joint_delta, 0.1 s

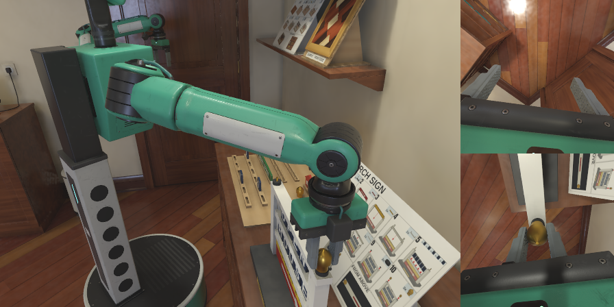R joints 70 125 -92 61 -71 80 -125, 1 -931 297, 0 0 -100, 86 -51 0, 29. L joints 128 69 -111 114 108 -98 44, 477 375 434, 0 0 -100, 0 100 0, 110. Torso joints 671. Base. Camera -369 -1130 705, 58 68 -44, 74 -67 -5

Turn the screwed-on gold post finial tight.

R491499499500509496574471 B500500500
